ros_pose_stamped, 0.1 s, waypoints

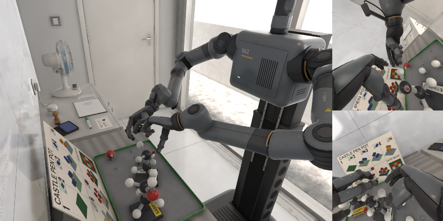R 564 -151 975, 28 78 -56, 88 -45 -18, 45, tips 17 16 123, 26 78 124, 6 78 125, -13 40 66. L 564 -72 1001, 54 -13 -83, -32 88 -35, 96, tips 17 12 122, 29 -106 123, 6 -106 125, -13 -40 66. Base. Camera 838 536 1481, -44 -76 -47, -87 49 2
right_pose: {position: {x: 0.5641, y: -0.1506, z: 0.9752}, orientation: {x: -0.774, y: -0.426, z: -0.352, w: 0.309}}
right_gripper: {position: 0.0451}
right_thumb: {thumb_x: 0.0167, thumb_y: 0.0163, thumb_z: 0.1235}
right_index: {index_x: 0.0264, index_y: 0.0779, index_z: 0.1244}
right_middle: {middle_x: 0.0056, middle_y: 0.0778, middle_z: 0.1245}
right_ring: {ring_x: -0.0131, ring_y: 0.0402, ring_z: 0.0663}
left_pose: {position: {x: 0.5636, y: -0.0723, z: 1.0007}, orientation: {x: -0.208, y: 0.934, z: -0.127, w: 0.261}}
left_gripper: {position: 0.0960}
left_thumb: {thumb_x: 0.0165, thumb_y: 0.0125, thumb_z: 0.1216}
left_index: {index_x: 0.0291, index_y: -0.1062, index_z: 0.1234}
left_middle: {middle_x: 0.0056, middle_y: -0.1064, middle_z: 0.1248}
left_ring: {ring_x: -0.0131, ring_y: -0.0404, ring_z: 0.0664}
base: {forward: 0.0000, left: 0.0000, turn_left: 0.000}

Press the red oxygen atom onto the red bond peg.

right_pose: {position: {x: 0.5657, y: -0.1604, z: 0.9765}, orientation: {x: -0.777, y: -0.472, z: -0.318, w: 0.268}}
right_gripper: {position: 0.0494}
right_thumb: {thumb_x: 0.0167, thumb_y: 0.0136, thumb_z: 0.1234}
right_index: {index_x: 0.0269, index_y: 0.0802, index_z: 0.1243}
right_middle: {middle_x: 0.0056, middle_y: 0.0800, middle_z: 0.1245}
right_ring: {ring_x: -0.0134, ring_y: 0.0402, ring_z: 0.0658}
left_pose: {position: {x: 0.5644, y: -0.0723, z: 0.9999}, orientation: {x: -0.209, y: 0.934, z: -0.127, w: 0.261}}
left_thumb: {thumb_x: 0.0167, thumb_y: 0.0118, thumb_z: 0.1220}
left_index: {index_x: 0.0289, index_y: -0.1054, index_z: 0.1239}
left_middle: {middle_x: 0.0056, middle_y: -0.1067, middle_z: 0.1248}
left_ring: {ring_x: -0.0133, ring_y: -0.0404, ring_z: 0.0665}
base: {forward: -0.0001, left: 0.0000, turn_left: 0.001}
